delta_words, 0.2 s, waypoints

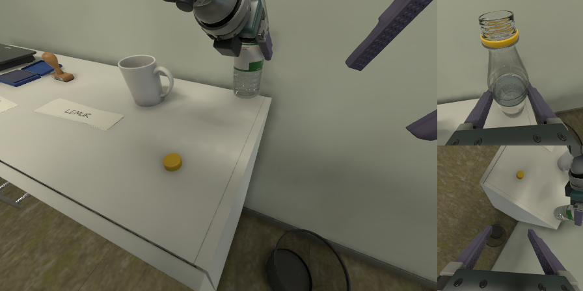R 144 62 129, -26 96 12, -3 -13 99, 80. L 69 116 379, 41 56 72, 88 -4 -47, 62. Camera 230, 0 73 68, 100 0 0

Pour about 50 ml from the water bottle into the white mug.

R right 0 L left 77 up 2 near 52 tipnear 8 cw 8 tipright 12 close 8
